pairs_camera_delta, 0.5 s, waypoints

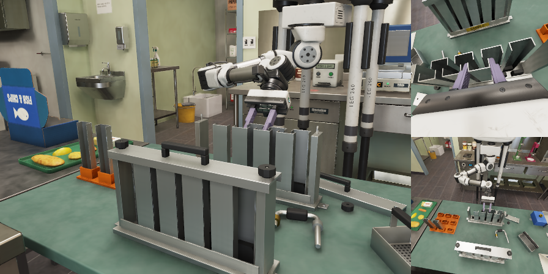R 131 -20 866, -39 79 -47, -85 -11 52, 42. Base. Camera 387, -3 -96 -27

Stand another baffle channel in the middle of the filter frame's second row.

position x=+0 y=+3 z=+1 rotation rx=+0.3 ry=+0.0 rz=+0.0 grip=+10 | base forward=+0 left=+0 turn_left=+0.0
